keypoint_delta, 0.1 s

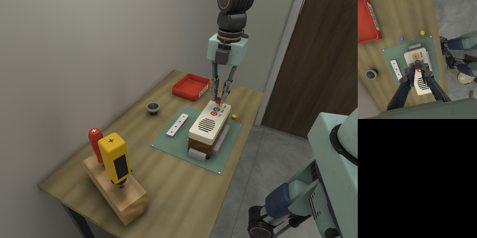R 139 381 584, 0 100 0, 89 0 -46, 17. Camera 525, 1 64 77, 100 -2 0

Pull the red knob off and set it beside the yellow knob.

R522503541515500493485500508
